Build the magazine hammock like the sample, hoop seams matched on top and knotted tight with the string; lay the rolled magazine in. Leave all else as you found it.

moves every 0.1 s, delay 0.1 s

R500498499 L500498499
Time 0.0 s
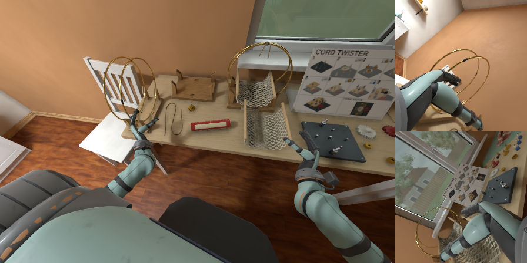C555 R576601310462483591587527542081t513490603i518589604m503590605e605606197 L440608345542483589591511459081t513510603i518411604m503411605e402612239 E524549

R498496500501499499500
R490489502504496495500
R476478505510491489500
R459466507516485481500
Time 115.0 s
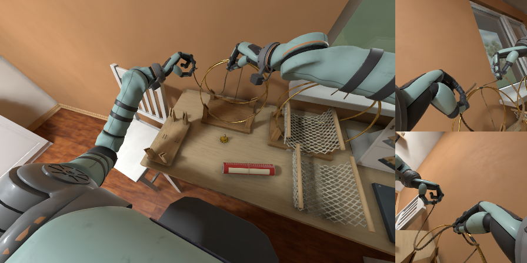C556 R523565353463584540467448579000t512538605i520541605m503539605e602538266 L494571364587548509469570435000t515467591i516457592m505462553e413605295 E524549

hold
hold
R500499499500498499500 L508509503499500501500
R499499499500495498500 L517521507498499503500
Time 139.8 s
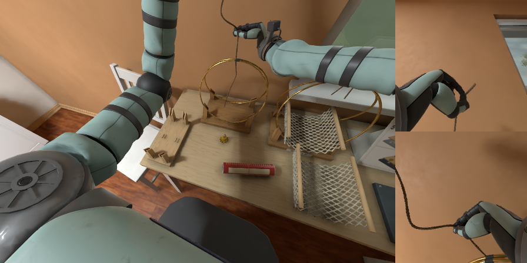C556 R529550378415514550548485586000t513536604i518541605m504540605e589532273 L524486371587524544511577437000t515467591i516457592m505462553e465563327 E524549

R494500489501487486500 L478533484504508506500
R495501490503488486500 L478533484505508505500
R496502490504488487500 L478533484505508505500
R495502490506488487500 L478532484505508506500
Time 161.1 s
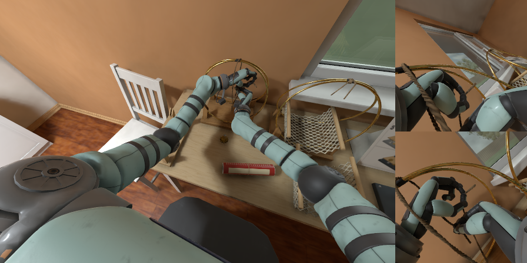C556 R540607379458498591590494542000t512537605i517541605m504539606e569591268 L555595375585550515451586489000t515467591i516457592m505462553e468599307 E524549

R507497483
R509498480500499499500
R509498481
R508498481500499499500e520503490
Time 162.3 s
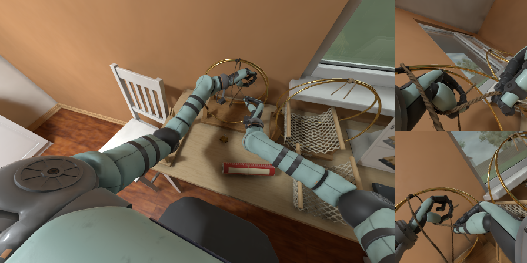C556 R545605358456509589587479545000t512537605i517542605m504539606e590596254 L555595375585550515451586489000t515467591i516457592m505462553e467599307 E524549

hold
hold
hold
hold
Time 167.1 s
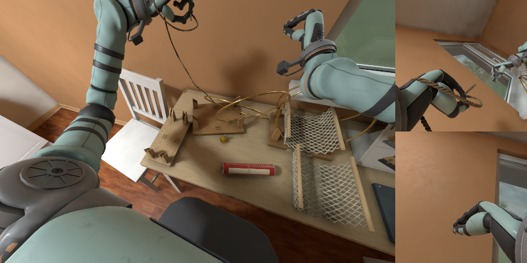C556 R560543362479534592528413539000t512536605i518543606m504540605e612547256 L494533369582553521447584494000t515467591i516457592m505462553e418580317 E524549

Rt501502499m500501500 L502498498
hold
hold
Rt501504499i500498499 L501498499
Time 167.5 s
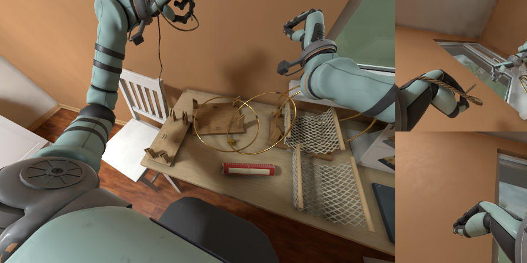C556 R561543362478534592528413539000t512535605i518543606m503541605e612547256 L495533369582553521447584494000t515467591i516457592m505462553e418580318 E524549

hold
Rt501503499
Rt501503499
Ri500501500
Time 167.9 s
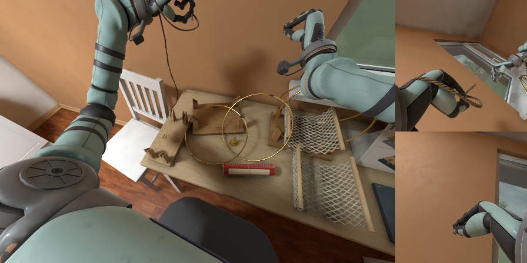C556 R561543362478534592528413539000t512535605i518541605m503541605e612547256 L495533370582553521447584494000t515467591i516457592m505462553e418580318 E524549

Ri500501500
Rt501504499
hold
Rt501503499
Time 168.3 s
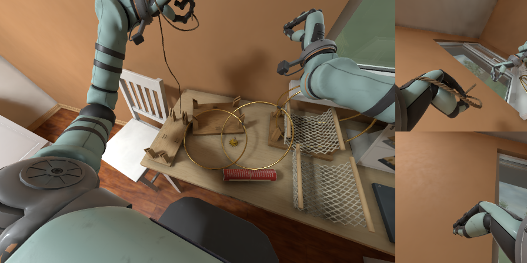C556 R561543362478534592528413539000t512534605i518541605m503541605e612547256 L495533370582553521447584494000t515467591i516457592m505462553e418580318 E524549

hold
Ri501501500
Rm500499500
Rt500504498
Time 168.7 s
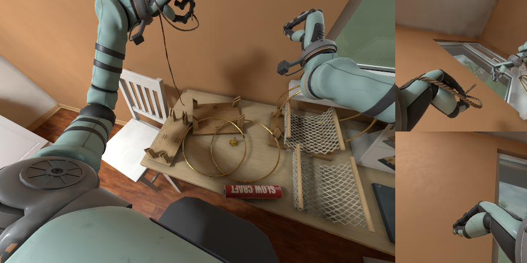C556 R561543362478534592528413539000t512534605i518541605m503541605e612547256 L495533370582553521447584494000t515467591i516457592m505462553e418580318 E524549

Rt500503499i500502500
Rt500502499
Rt501503499
Ri500501500
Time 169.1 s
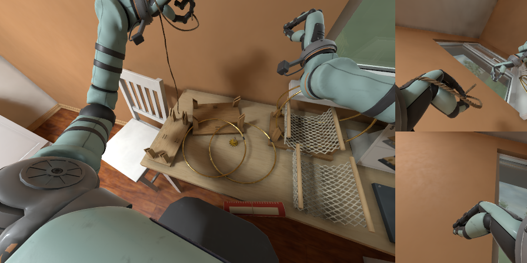C556 R561543362478534592528413539000t511534605i518541605m503541605e612547256 L495533370582553521447584494000t515467591i516457592m505462553e418580318 E524549

Rt501504499
hold
hold
hold
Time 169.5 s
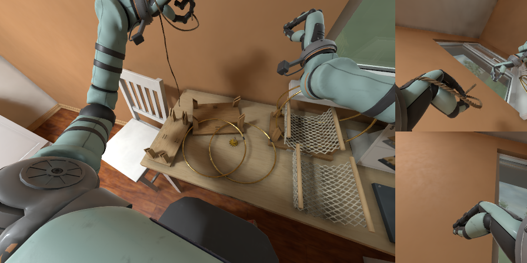C556 R561543362478534592528413539000t511534605i518541605m503541605e612547256 L495533370582553521447584494000t515467591i516457592m505462553e418580318 E524549

hold
hold
hold
hold
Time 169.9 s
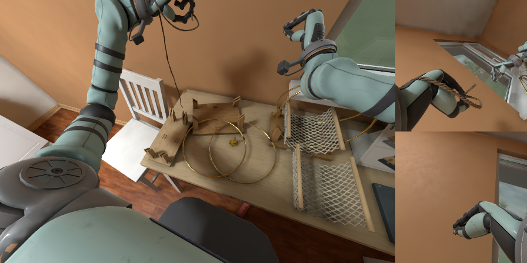C556 R561543362478534592528413539000t511534605i518541605m503541605e612547256 L495533370582553521447584494000t515467591i516457592m505462553e418580318 E524549

Ri501502500
hold
Rt500503499
Rt500502499
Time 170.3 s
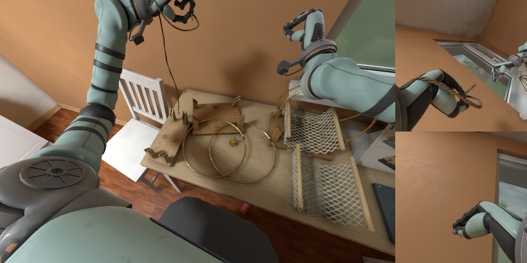C556 R561543362478534592528413539000t511534605i519541605m503541605e612547256 L495533370582553521447584494000t515467591i516457592m505462553e418580318 E524549

hold
Rt500503499
hold
hold
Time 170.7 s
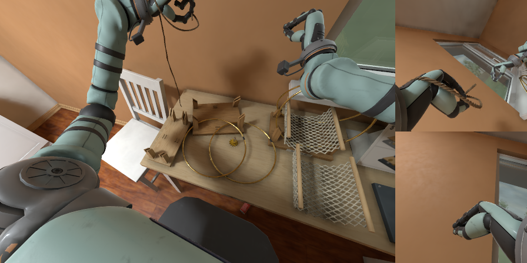C556 R561543362478534592528413539000t511534604i519541605m503541605e612547256 L495533370582553521447584494000t515467591i516457592m505462553e418580318 E524549

hold
hold
hold
hold
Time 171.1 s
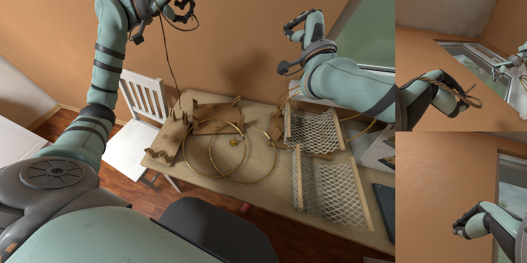C556 R561543362478534592528413539000t511534604i519541605m503541605e612547256 L495533370582553521447584494000t515467591i516457592m505462553e418580318 E524549

hold
hold
hold
hold
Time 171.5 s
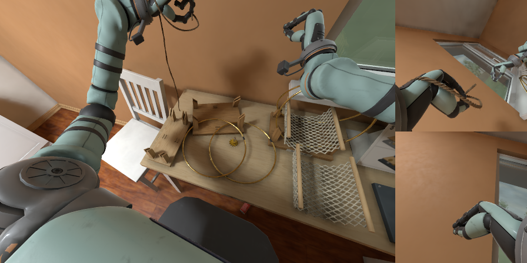C556 R561543362478534592528413539000t511534604i519541605m503541605e612547256 L495533370582553521447584494000t515467591i516457592m505462553e418580318 E524549

hold
Ri500501500
hold
Rt501504499
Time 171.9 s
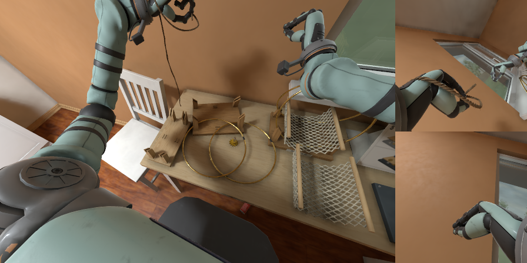C556 R561543362478534592528413539000t511534604i519540605m503541605e612547256 L495533370582553521447584494000t515467591i516457592m505462553e418580318 E524549

hold
hold
Rt500503499i500502500
hold
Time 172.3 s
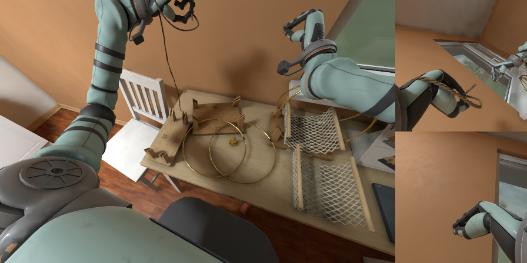C556 R561543362478534592528413539000t511534604i518540605m503541605e612547256 L495533370582553521447584494000t515467591i516457592m505462553e418580318 E524549

hold
hold
hold
hold
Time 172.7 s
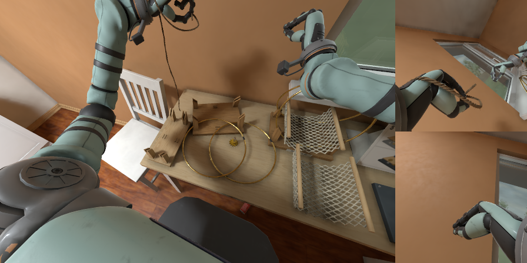C556 R561543362478534592528413539000t511534604i518540605m503541605e612547256 L495533370582553521447584494000t515467591i516457592m505462553e418580318 E524549

hold
hold
hold
hold
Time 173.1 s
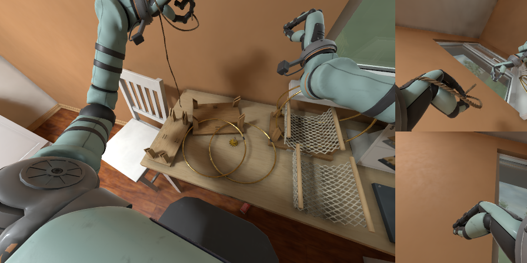C556 R561543362478534592528413539000t511534604i518540605m503541605e612547256 L495533370582553521447584494000t515467591i516457592m505462553e418580318 E524549

hold
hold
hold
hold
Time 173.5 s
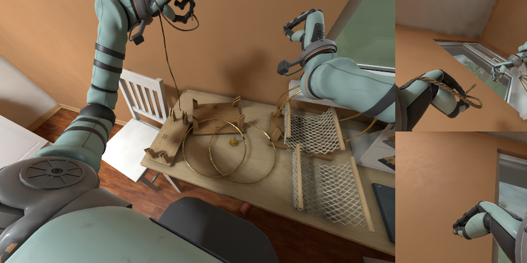C556 R561543362478534592528413539000t511534604i518540605m503541605e612547256 L495533370582553521447584494000t515467591i516457592m505462553e418580318 E524549

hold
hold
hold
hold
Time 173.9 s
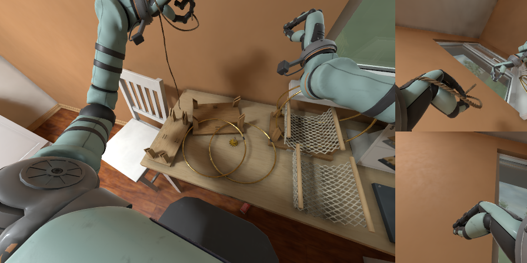C556 R561543362478534592528413539000t511534604i518541605m503541605e612547256 L495533370582553521447584494000t515467591i516457592m505462553e418580318 E524549

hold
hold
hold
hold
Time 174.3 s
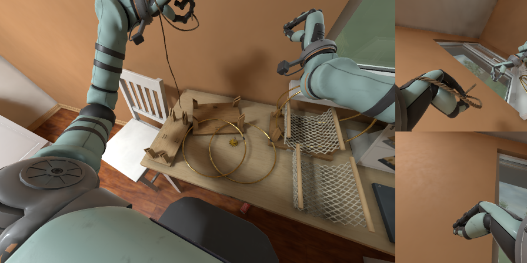C556 R561543362478534592528413539000t511534604i518541605m503541605e612547256 L495533370582553521447584494000t515467591i516457592m505462553e418580318 E524549

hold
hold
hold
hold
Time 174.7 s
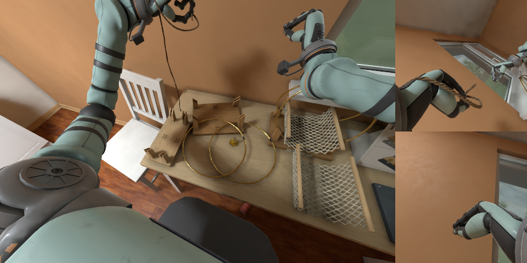C556 R561543362478534592528413539000t511534604i518541605m503541605e612547256 L495533370582553521447584494000t515467591i516457592m505462553e418580318 E524549

Rt501504499
hold
hold
hold
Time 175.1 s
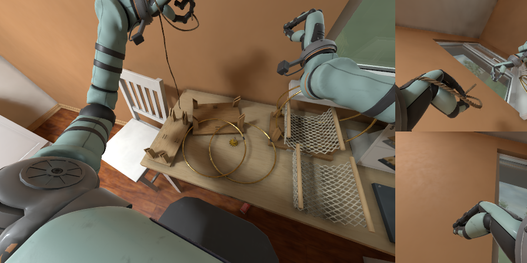C556 R561543362478534592528413539000t511535604i518541605m503541605e612547256 L495533370582553521447584494000t515467591i516457592m505462553e418580318 E524549

Rt500503499
hold
hold
hold
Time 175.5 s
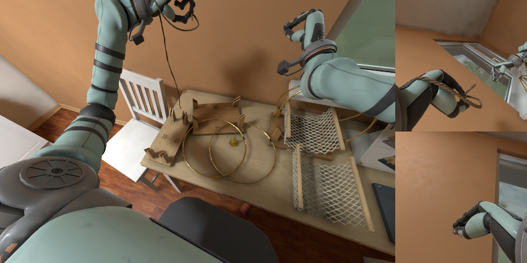C556 R561543362478534592528413539000t511535604i518541605m503541605e612547256 L495533370582553521447584494000t515467591i516457592m505462553e418580318 E524549

hold
hold
hold
hold
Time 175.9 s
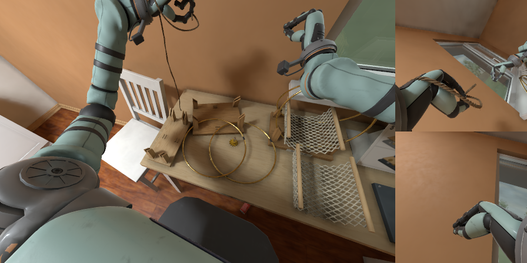C556 R561543362478534592528413539000t511535604i518541605m503541605e612547256 L495533370582553521447584494000t515467591i516457592m505462553e418580318 E524549

hold
hold
hold
hold
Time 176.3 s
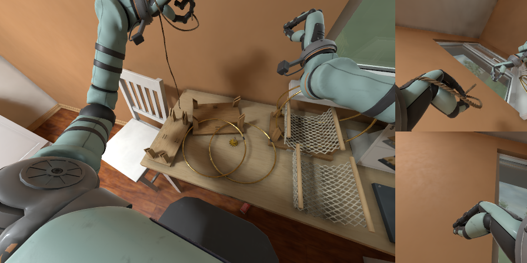C556 R561543362478534592528413539000t511535604i518541605m503541605e612547256 L495533370582553521447584494000t515467591i516457592m505462553e418580318 E524549

Rt501504499
hold
hold
hold
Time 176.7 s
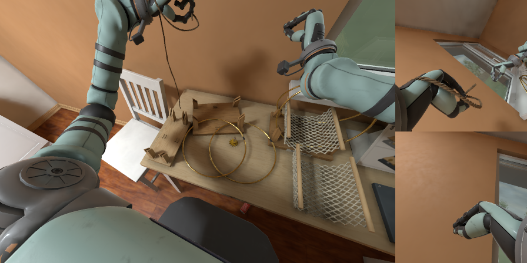C556 R561543362478534592528413539000t512535604i518542605m503541605e612547256 L495533370582553521447584494000t515467591i516457592m505462553e418580318 E524549

hold
hold
hold
hold
hold
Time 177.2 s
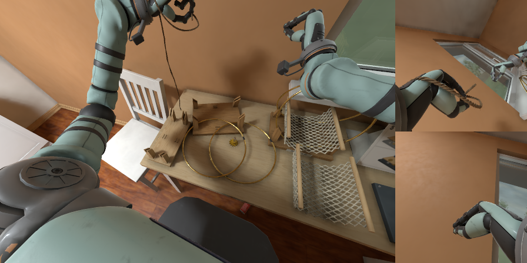C556 R561543362478534592528413539000t512535604i518542605m503541605e612547256 L495533370582553521447584494000t515467591i516457592m505462553e418580318 E524549

Ri500499500
hold
hold
hold
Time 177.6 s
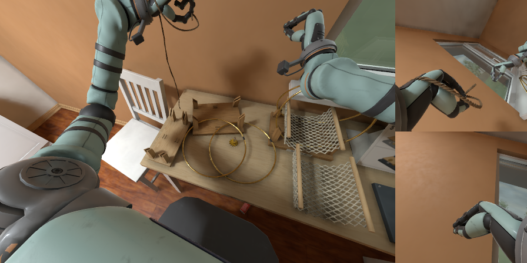C556 R561543362478534592528413539000t512535604i519542606m503541605e612547256 L495533370582553521447584494000t515467591i516457592m505462553e418580318 E524549

hold
hold
Rt501504499i499498499
hold
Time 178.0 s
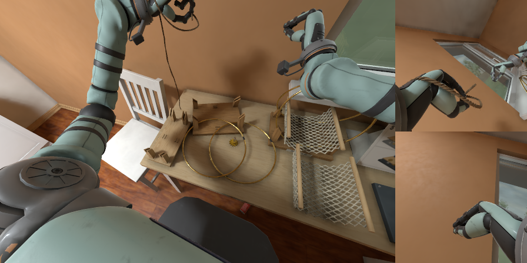C556 R561543362478534592528413539000t512535604i519542606m503541605e612547256 L495533370582553521447584494000t515467591i516457592m505462553e418580318 E524549

hold
hold
hold
hold
hold
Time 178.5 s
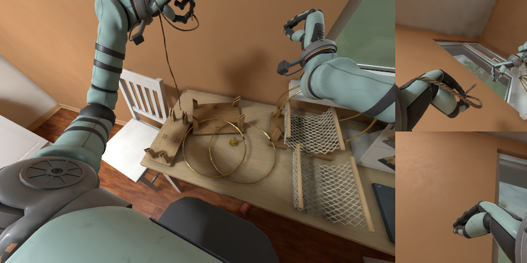C556 R561543362478534592528413539000t512536604i518543605m503541605e612547256 L495533370582553521447584494000t515467591i516457592m505462553e418580318 E524549

hold
hold
hold
hold
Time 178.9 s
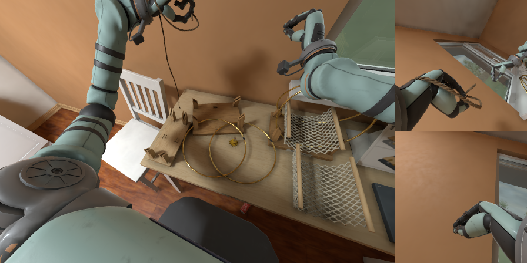C556 R561543362478534592528413539000t512536604i518543605m503541605e612547256 L495533370582553521447584494000t515467591i516457592m505462553e418580318 E524549

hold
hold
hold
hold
